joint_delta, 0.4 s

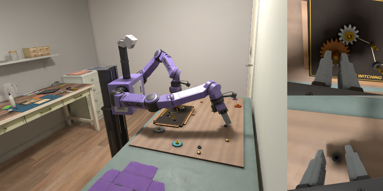R joints 88 23 114 39 -82 -96 -147, 754 -276 849, 39 6 -92, 15 -99 0, 38. L joints 138 3 56 91 -15 -82 -107, 438 -43 868, 0 0 -100, -23 -97 0, 16. Torso joints 556. Base. Camera 650 -1317 1356, -32 89 -31, 95 31 -11

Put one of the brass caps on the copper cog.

R491504495507498512498500 L495499496507490513499484 B500500500
